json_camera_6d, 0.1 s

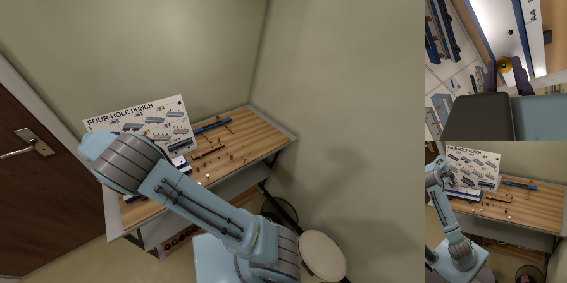R -337 131 654, 29 60 75, 35 66 -66, 25. Head -12 45. Camera 643, 0 -71 -71
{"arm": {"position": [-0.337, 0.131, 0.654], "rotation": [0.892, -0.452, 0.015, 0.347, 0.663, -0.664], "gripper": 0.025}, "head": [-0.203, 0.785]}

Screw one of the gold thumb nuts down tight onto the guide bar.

{"arm": {"position": [-0.333, 0.132, 0.657], "rotation": [0.930, -0.357, -0.092, 0.196, 0.691, -0.696], "gripper": 0.000}, "head": [-0.202, 0.786]}
